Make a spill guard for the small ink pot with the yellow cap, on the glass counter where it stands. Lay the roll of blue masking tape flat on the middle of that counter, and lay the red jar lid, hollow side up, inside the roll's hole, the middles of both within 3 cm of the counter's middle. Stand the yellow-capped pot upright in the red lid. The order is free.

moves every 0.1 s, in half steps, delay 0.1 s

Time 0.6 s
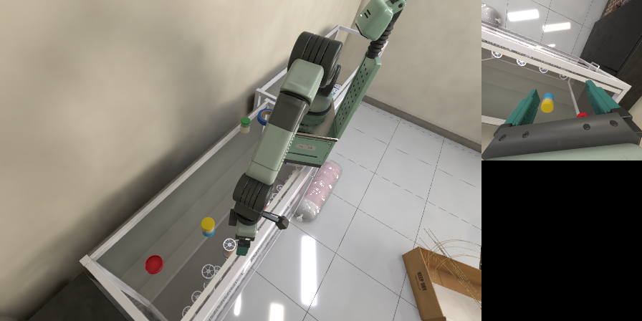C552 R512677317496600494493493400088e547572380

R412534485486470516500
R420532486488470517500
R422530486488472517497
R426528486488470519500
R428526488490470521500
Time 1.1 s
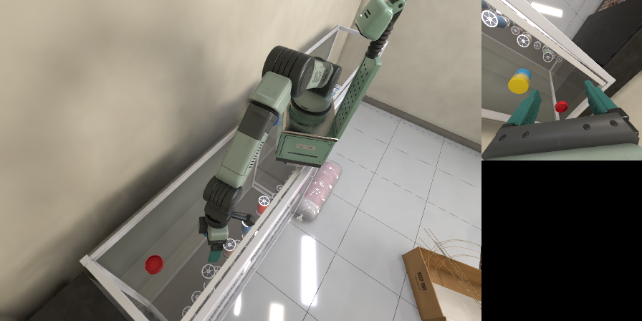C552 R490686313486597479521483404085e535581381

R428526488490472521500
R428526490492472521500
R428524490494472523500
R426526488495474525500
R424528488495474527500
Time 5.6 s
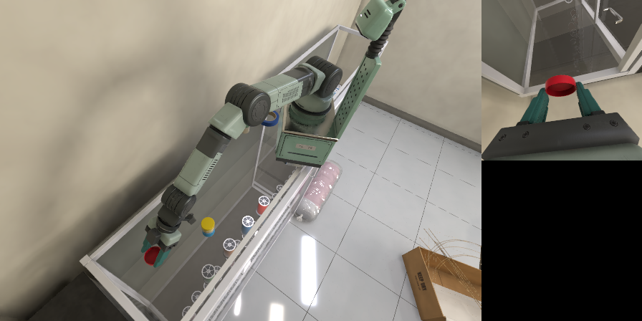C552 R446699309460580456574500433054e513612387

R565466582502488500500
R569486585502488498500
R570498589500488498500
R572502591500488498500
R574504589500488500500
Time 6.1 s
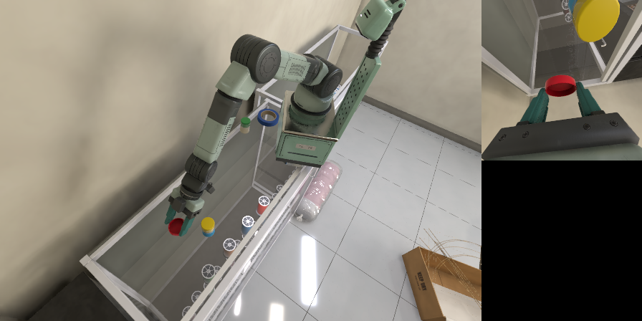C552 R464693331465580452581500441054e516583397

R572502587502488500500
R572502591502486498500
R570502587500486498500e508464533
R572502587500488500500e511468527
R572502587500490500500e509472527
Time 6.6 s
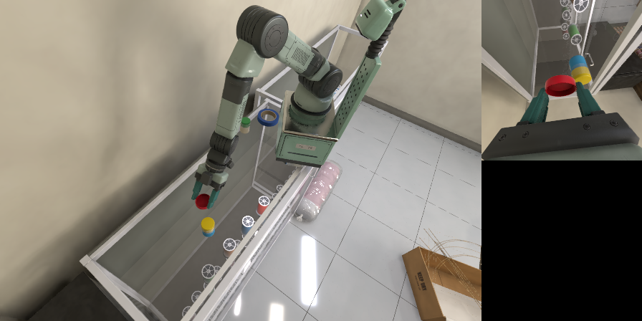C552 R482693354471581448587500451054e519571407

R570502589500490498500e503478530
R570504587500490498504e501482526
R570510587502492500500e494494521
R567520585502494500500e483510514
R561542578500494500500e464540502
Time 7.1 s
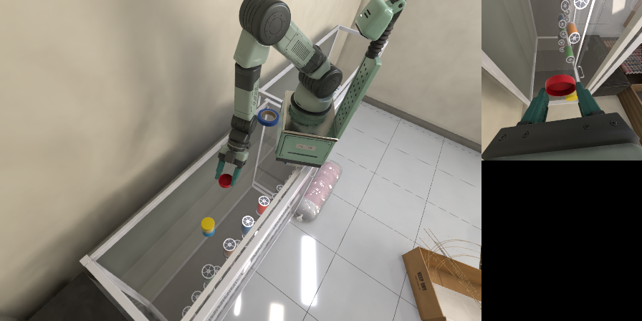C552 R501694378475581447591500458053e520565413

R551564567
R535572547500496500500
R519566524
R507546509
R502526502
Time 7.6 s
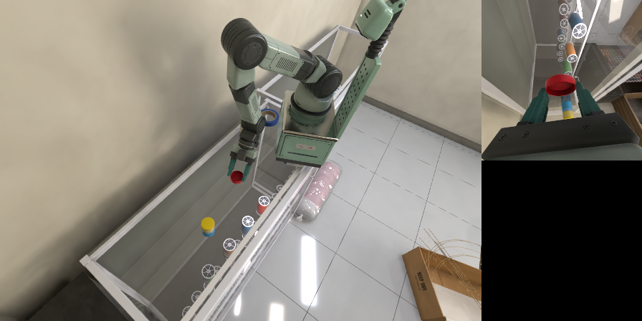C552 R511710390477581446592500461053e508581411

R500508500
hold
R500500500
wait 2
R502508500
R502518502
R502520502
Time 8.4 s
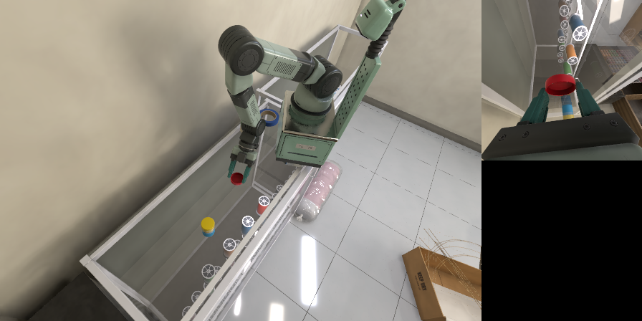C552 R511712391477581446592500461053e506586410

R500514500500500500520
R500508500
hold
hold
hold
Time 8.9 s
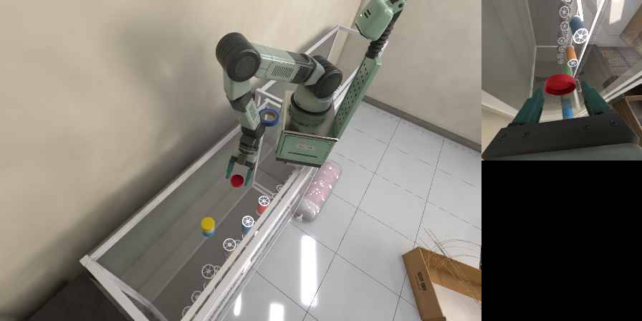C552 R511716391477581446592500461073e505590410

hold
R498462502502498498500
R493426507504496498497
R478412522506500497500e547390545
R462418540506504497496e549396561
R444440558508510497500
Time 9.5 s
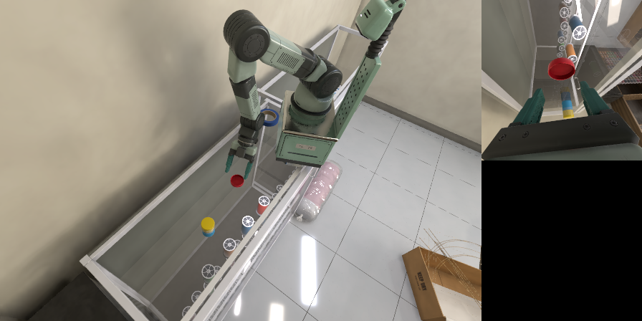C552 R509703393479582448593500462070e511574415

R429466572510514497497
R426486576510514495500
R424496579510512495497
R422500583510510495500
R424502580511510493496
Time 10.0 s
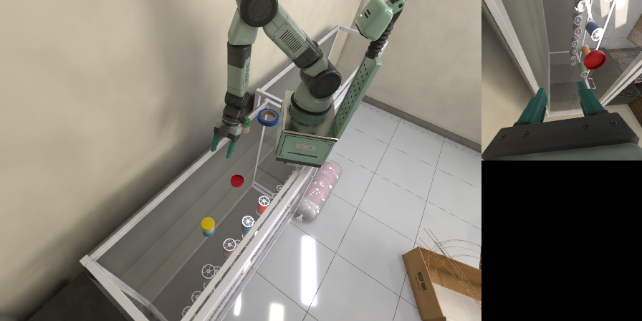C552 R492694411477587457588500452060e515562435

R429502586511508493500e491504563
R436502593512506495497
R454502601511506493500
R475502605511506493496
R501500606511506493500
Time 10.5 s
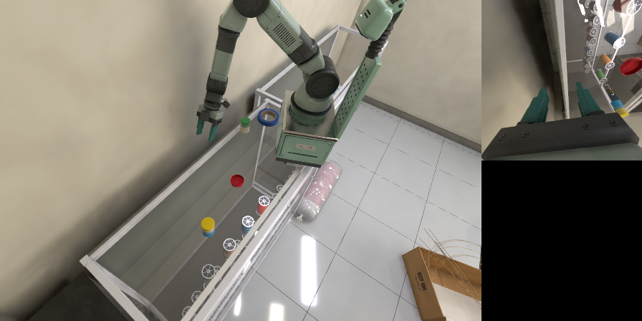C552 R475695435479592467584500446053e513564451

R525500606513506493500
R549500597513506493500
R566502592511504493497
R579502580511504491500
R584502573511504491500
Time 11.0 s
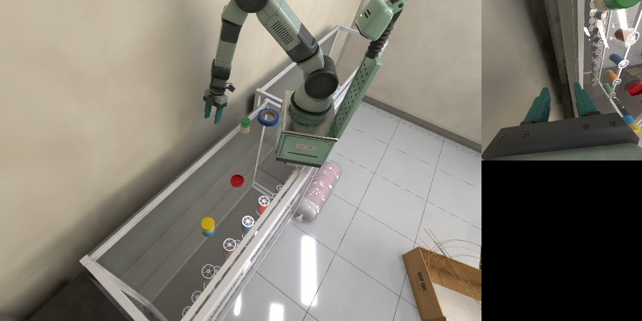C552 R483695462484596478582500442046e515562458

R590502567511504491500
R595502562511506491500
R597500560511510493500
R597500560509512493500
R595502556509514491500
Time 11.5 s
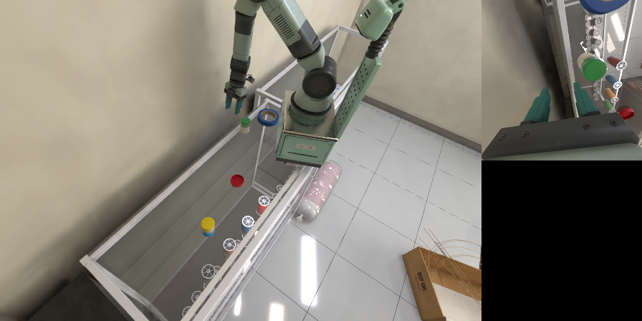C552 R507695480490599488578500438046e521558468

R597502558509518491500
R597506558507522491500
R597512558507526491500
R592524555507526491500
R582538548505524493500
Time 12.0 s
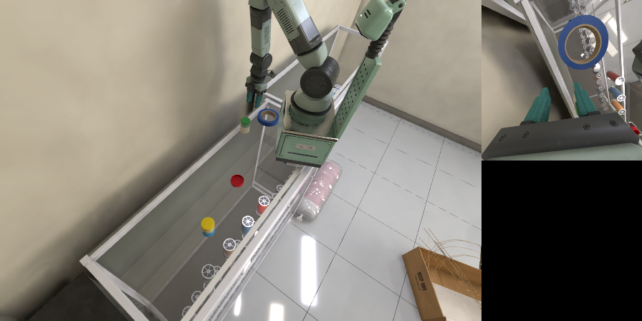C552 R532696495496600496566500425046e527558481

R556546532504518496500
R530546519504510496500
R511532509
R502516504
hold
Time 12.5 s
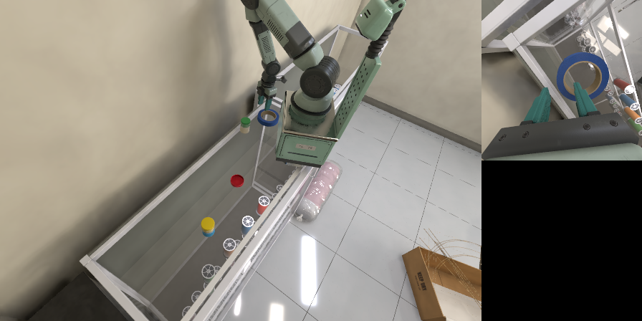C552 R545707503500600500555500417046e518572489

hold
hold
R502516500500500500494
R502532502
R502536502500502500500
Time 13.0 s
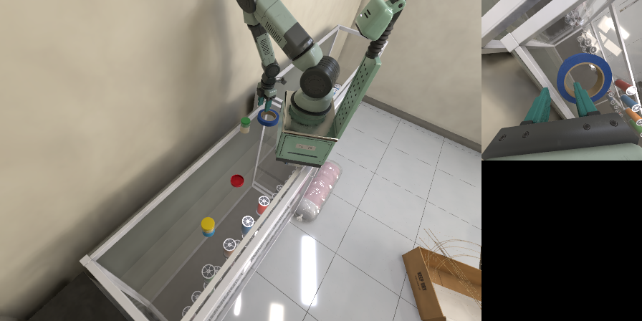C552 R545710503500600500555500417045e516575489

R500528502500502500497
R500518500
R498510500
hold
R500500500
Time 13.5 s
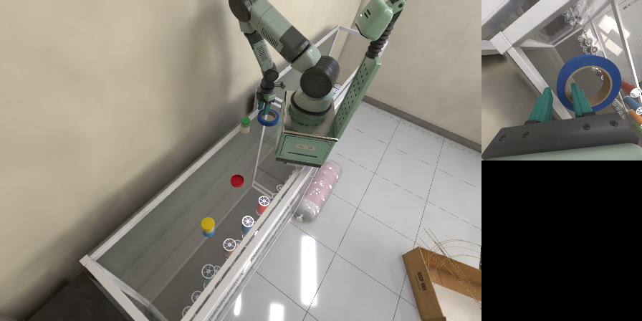C552 R545715503500600500554500416037e512583491

hold
hold
R500500500500500500463
hold
hold
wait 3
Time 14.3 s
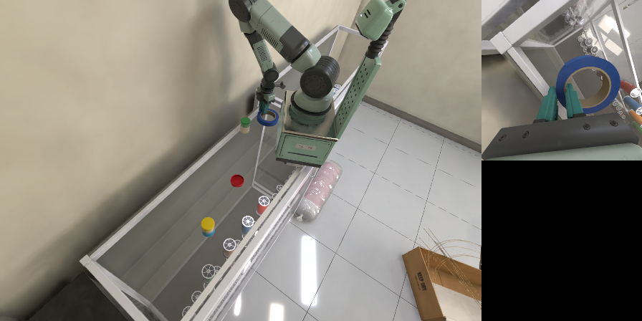C552 R545715503500600500554500416019e512583491

R500496500
R496472498e515466488
R490442497
R473422491500504500500
R456418485498506500500
R450430479e590406480
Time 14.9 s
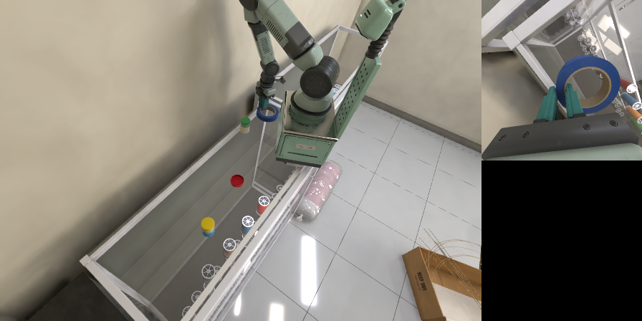C552 R542705502500600500553500415019e520569487

R446442480502502500500e545438453
R446456468
R442464444500500500500
R440474424
R441482414
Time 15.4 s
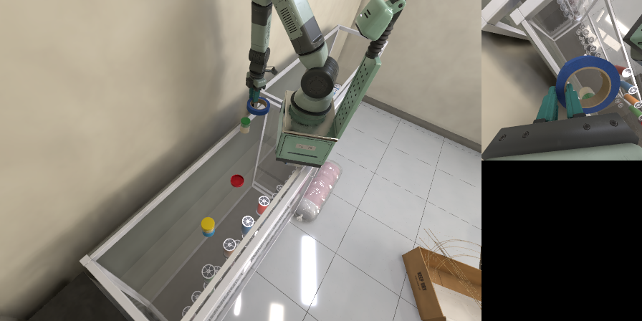C552 R528690494500600500552500415019e529553471

R444490407
R448496405
R454500404498502500500
R459502402498504500500
R465504399
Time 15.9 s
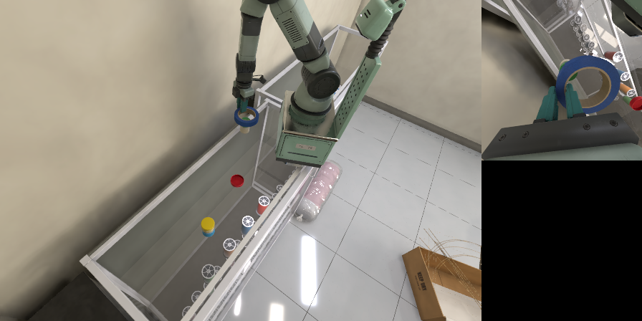C552 R513688469500600500552500414019e525552445

R471508397500504500500
R479510396e510510428
R485512395498504500500e513510432
R489514397
R495516394
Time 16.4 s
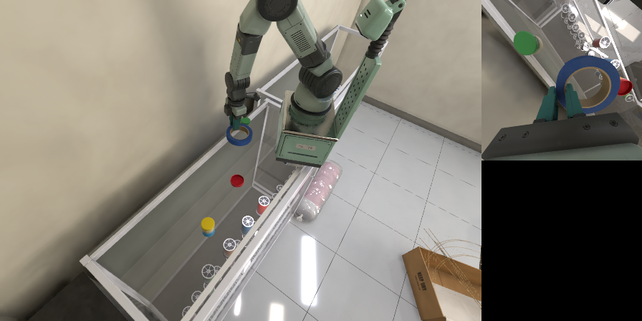C552 R507690442500600500549500413019e527555423

R499518394
R499524394
R500530401
R500544405500498500500
R500552422
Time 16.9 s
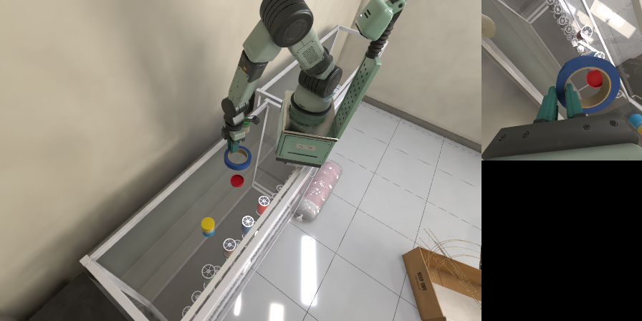C552 R506696415500600500548500412019e532561402

R500554448500496500500e474542479
R499544474498496500500e464530504
R499526492e471518511
R500512498
hold
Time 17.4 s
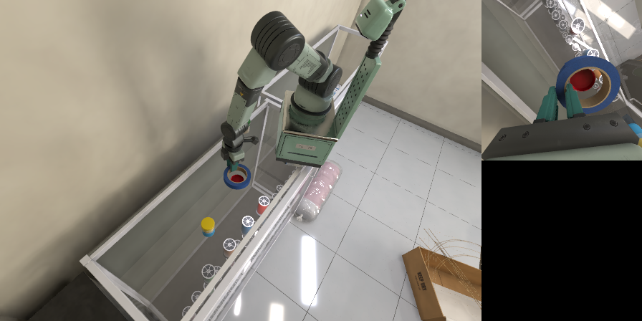C552 R506708403500600500551500414019e527571396

hold
R500512502
R502524502
R502528500
R500524498e479520506
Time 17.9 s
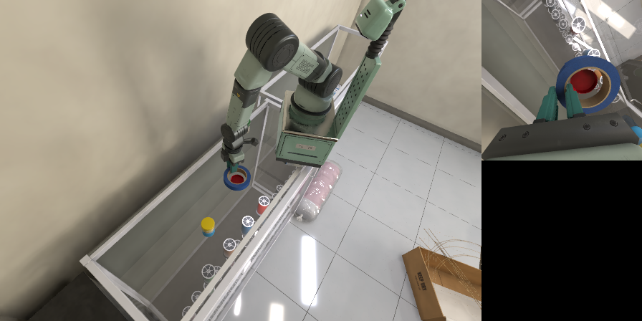C552 R506711403500600500550500414019e524573397

R500516500e491516495
R500510500500498500512e499510492
R500504500e501504494
hold
hold
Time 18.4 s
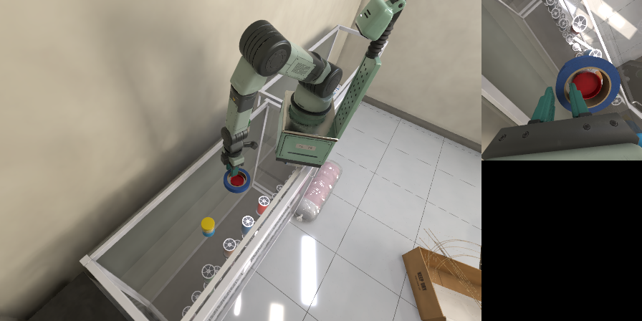C552 R506715403500600500551500414031e521576397

hold
hold
R494468485500498500505e538478478
R488438467500494500519e578462456
R481436438500488500500e596472435
R475456414500482500534
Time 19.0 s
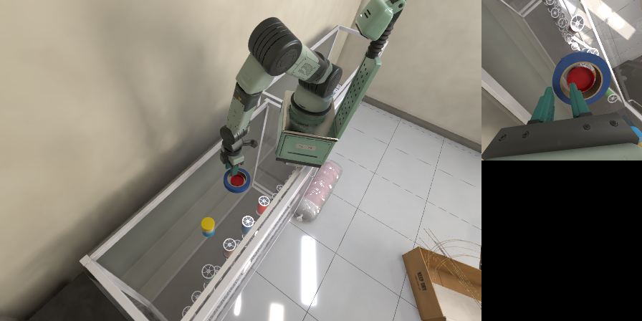C552 R505709399500600500553500415032e529572393

R471470398500480500500
R468476393500482500517
R468480393500484500500
R468482393500484500500
R468482393500486500500
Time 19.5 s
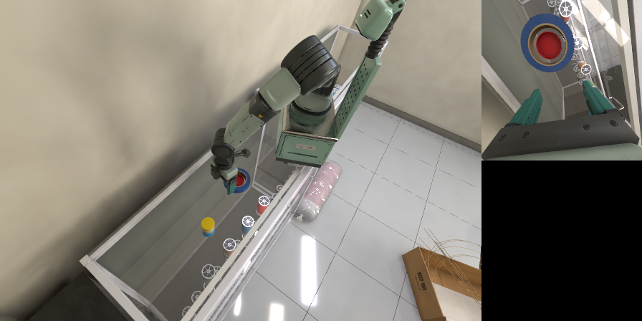C552 R497700374500600500566500425078e546576377

R467482395500488502500e511536473
R466484393498488502500
R469490399498490500500
R477500418500492500500
R483506439500494500500
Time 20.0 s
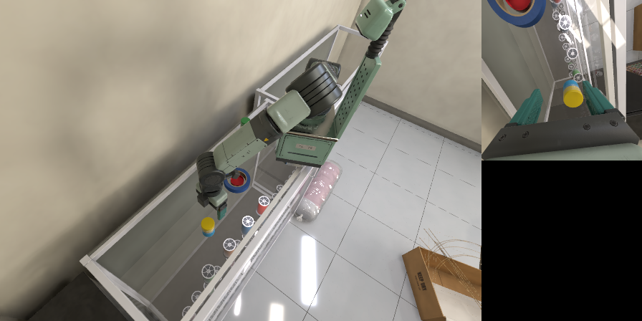C552 R489696346500600500574500433078e549587370

R490508465
R495506487
hold
R498502500
hold
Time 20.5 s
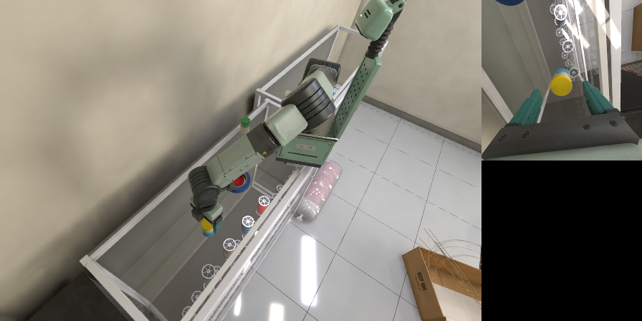C552 R486697338500600500576500435078e548594367

hold
R500528502498500500489
R498554502
R500560502
R500546500
R500528500
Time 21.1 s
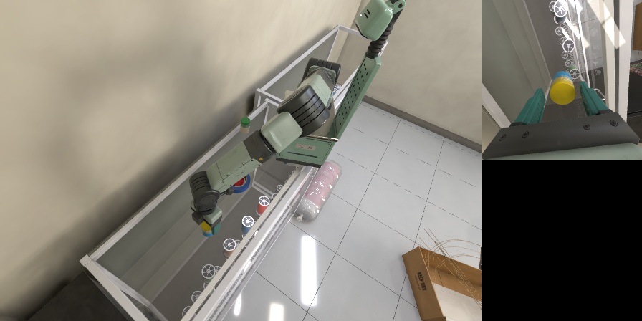C552 R486706338500600500576500434067e546599366

R500512500
R500504500
R500502500
hold
hold
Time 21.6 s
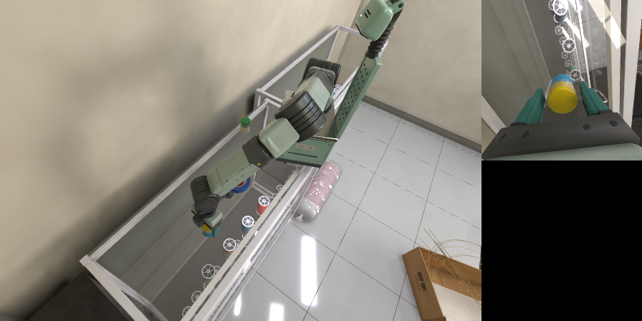C552 R486710338500600499576500435067e545602366

R500500500502500500460
R500500500502500500460
R500500500500500500460
R500500500498500500460
R500500500500500500490
R500500500500500500490
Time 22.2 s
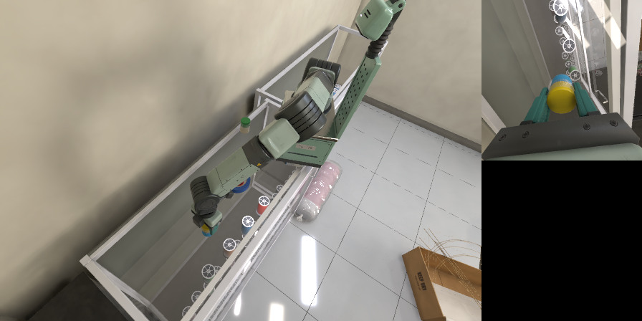C552 R486710338500600500576500435046e545602366

R500496500500500500490
R503472506
R508450517500502500500e511450511
R521444542500504500500e518428518
R533454569500504500500
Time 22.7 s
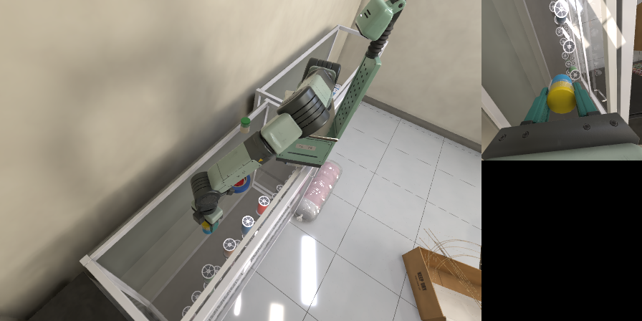C552 R487705340500600500575500434045e546597367

R539472586500506500500
R542486592502508500500
R544496594502508500500
R544498594502508500500
R544500594500508500500e490450537
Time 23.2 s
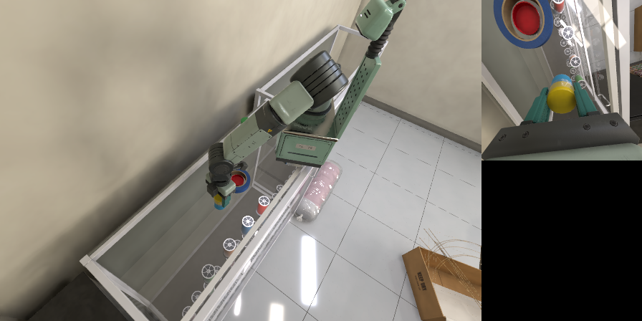C552 R497698361500600500571500430045e551579373

R544500596500510498500e481452544
R542502594502512498500e475458545
R541506586502512500500e472468543
R534510571500510500500e470478537
R524512554500506500500e469488529
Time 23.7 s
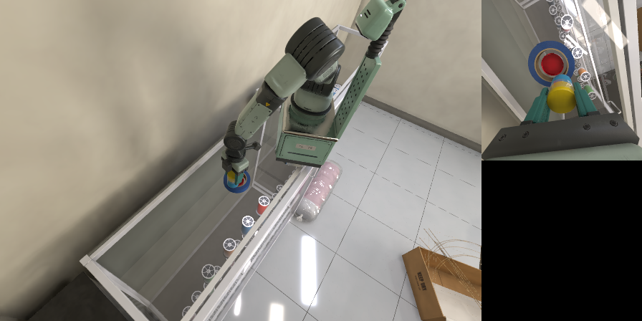C552 R508699385500600500564500423045e546567384

R513512527e478498516
R505508512500502500500e487502507
Re494502501
R500502500
hold
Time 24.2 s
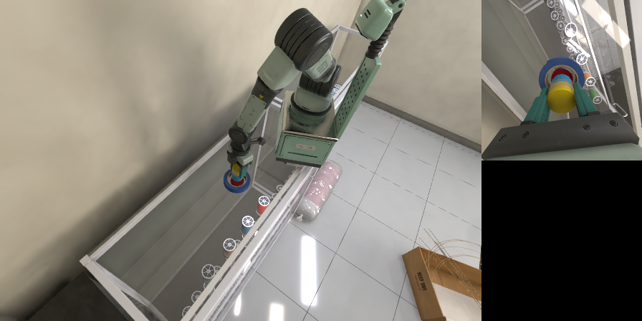C552 R512701393500600500562500421045e541566389

hold
R500518500
R500534500
R500534500
R500524500
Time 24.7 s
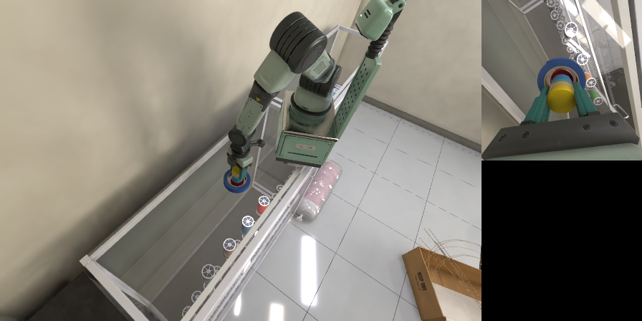C552 R512705393500600500562500421045e537569389

R498516500e482510504
R498510498e488506503
Re494502503
hold
R502500500
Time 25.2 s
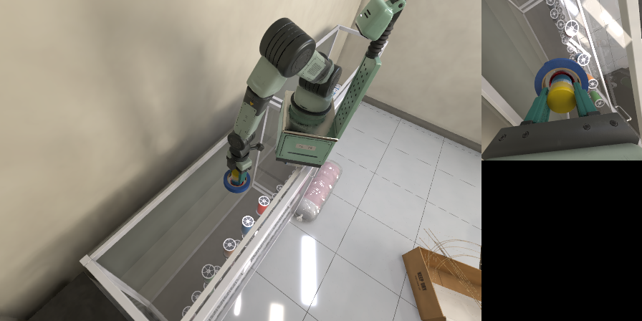C552 R512709393500600500562500421045e533571390

hold
hold
R500500500500500500519
hold
hold
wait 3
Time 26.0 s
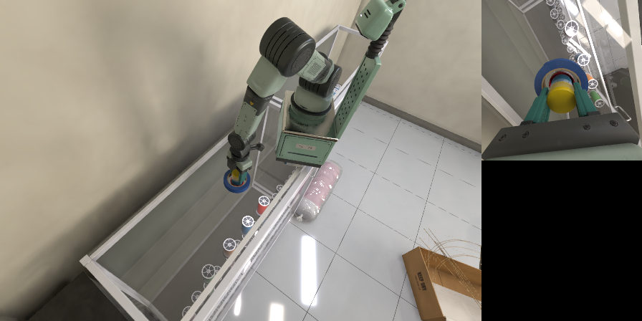C552 R512709393500600500562500421045e533571390

hold
hold
R500496500500500500508
R500472500
R500442500500500500518
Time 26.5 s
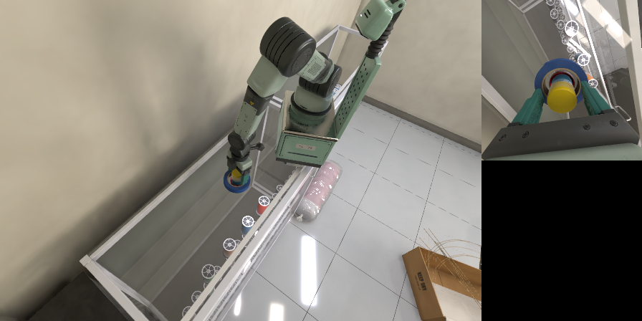C552 R512708393500600500562500421072e533571390

R504422504
R511418509502500500507
R520422516
R531432523
R531450525500500498500
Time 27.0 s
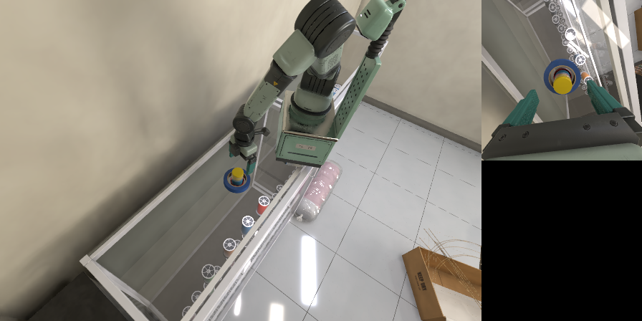C552 R515688395499600500562500421094e551558391

R524466522
R513482513
R509490505
Re501494508
hold
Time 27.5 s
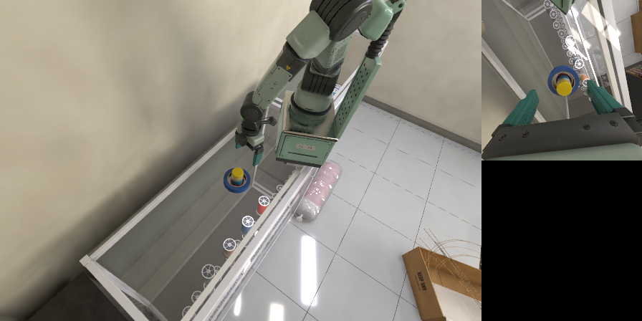C552 R520681399500600500562500421094e558551397

hold
hold
hold
hold
hold
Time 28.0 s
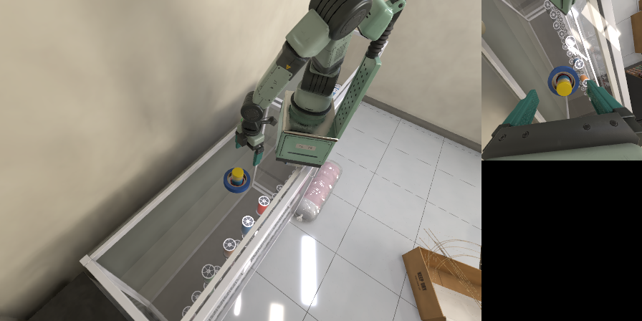C552 R520682399500600500562500421094e558551397

hold
hold
hold
hold
hold
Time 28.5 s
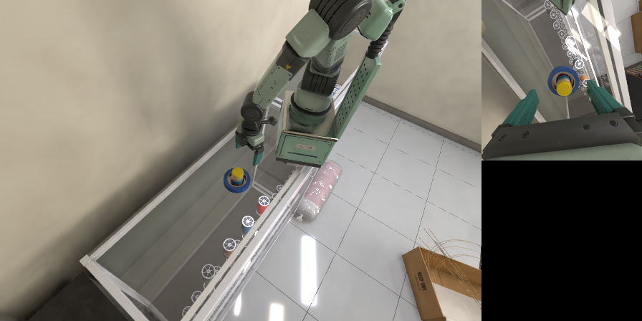C552 R520682399500600500562500421094e558551397

done
